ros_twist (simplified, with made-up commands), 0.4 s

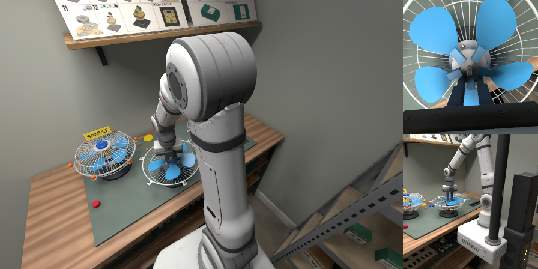R 446 27 151, 0 0 -100, -28 -96 0, 21. Base. Camera -3 111 707, 66 -35 -67, -47 -88 0

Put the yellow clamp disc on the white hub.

twist: {linear: {x: 0.025, y: -0.005, z: 0.057}, angular: {x: 0.00, y: 0.00, z: -0.05}}
gripper: {position: 0.061}
cmd_vel: {linear: {x: 0.000, y: 0.000}, angular: {z: 0.000}}
